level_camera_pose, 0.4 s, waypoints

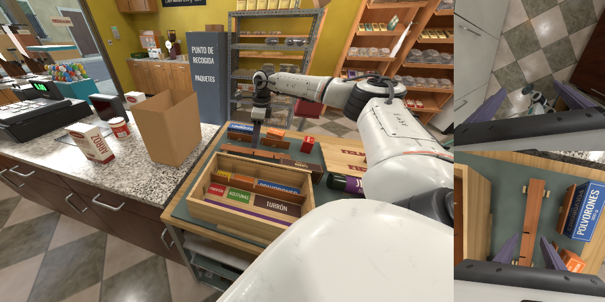R 128 384 562, 0 100 0, 28 0 96, 59. L -451 381 -272, 0 100 0, -18 0 98, 128. Base. Head -40 38. Camera 474, 0 62 79, 100 0 0
R532596391500600500528500596059 L387595182500600500482500598128 B500500500 E500500

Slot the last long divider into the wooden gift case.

R532611391500600500528500596059
